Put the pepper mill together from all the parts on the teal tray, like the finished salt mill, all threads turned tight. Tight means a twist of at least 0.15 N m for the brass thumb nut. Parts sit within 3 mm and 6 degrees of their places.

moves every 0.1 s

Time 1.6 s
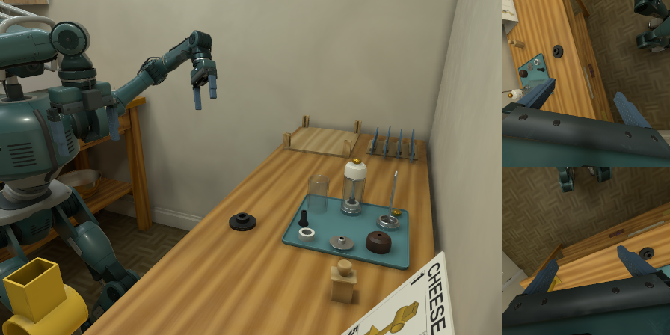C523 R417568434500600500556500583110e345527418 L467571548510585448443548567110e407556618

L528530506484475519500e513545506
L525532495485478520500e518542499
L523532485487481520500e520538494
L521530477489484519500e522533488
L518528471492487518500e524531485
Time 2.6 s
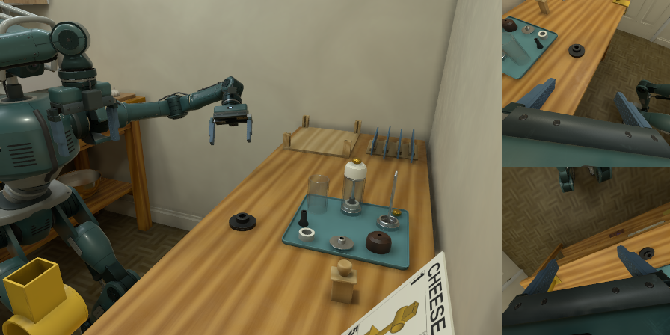C523 R417568434500600500556500583110e345527418 L486598526498566425401509510110e428587606

L503505474500497507500e513503484
L502504480500497505500e509503488
L501503486500498504500e506501492
L500501493
hold
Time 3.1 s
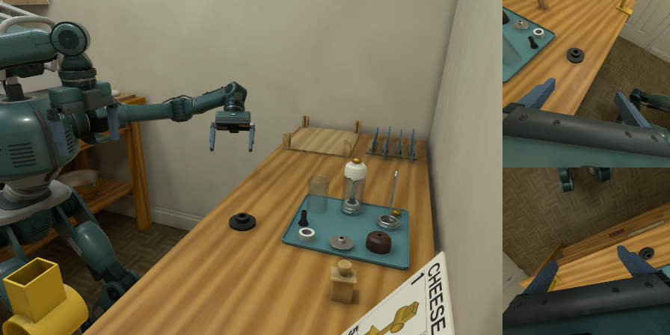C523 R417568434500600500556500583110e345527418 L487600516495566425400500506110e433587600

hold
L500500500
hold
B501500500
B505503502
B514507505
B524512508
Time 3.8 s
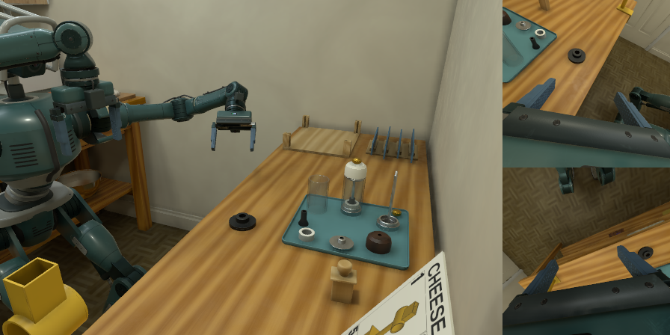C523 R419567435500600500556500583110e349527418 L489599517496566425400500506110e435587601

B533517510
B541521513
B548525515
B553527517
B558530518
